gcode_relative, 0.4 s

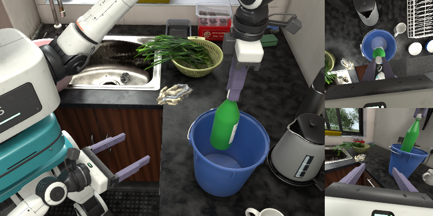R 280 263 176, 0 97 -26, 100 0 0, 104. L 448 470 395, 0 0 -100, 69 -72 0, 25. Camera 706 -15 889, -50 47 -73, 69 73 0

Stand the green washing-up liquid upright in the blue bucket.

T2 G91 G1 X14.8 Y9.2 Z-87.1 A0.0 B0.0 C0.0 S14.7
